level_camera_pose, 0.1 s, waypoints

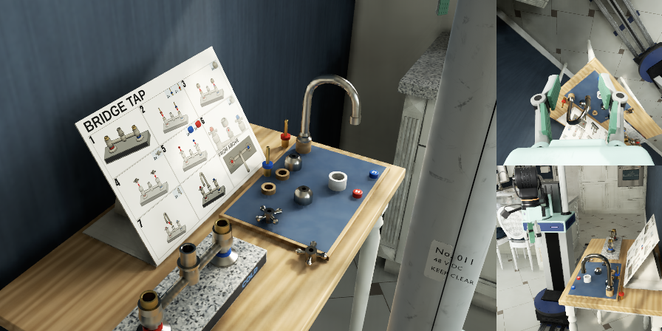R 439 376 1163, 4 100 5, 29 4 -96, 56. Camera 724, 0 55 83, 100 0 0
R610594541504600505529504404056

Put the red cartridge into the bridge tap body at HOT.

R585594543503600505529504404032
